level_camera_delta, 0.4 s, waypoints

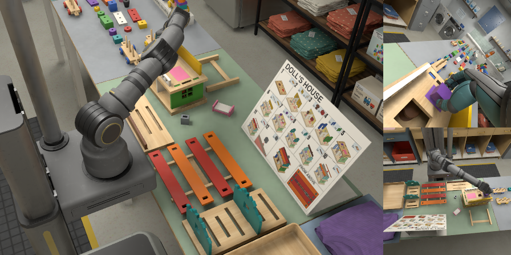R -111 955 1415, 0 100 1, -54 -1 84, 22, tips 13 21 104, 20 56 105, 6 56 106. Base. Camera 1103, 0 70 71, 100 0 0

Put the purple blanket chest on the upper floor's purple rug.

R499508500502499499485t500508498i499497499m500495499 B500500500
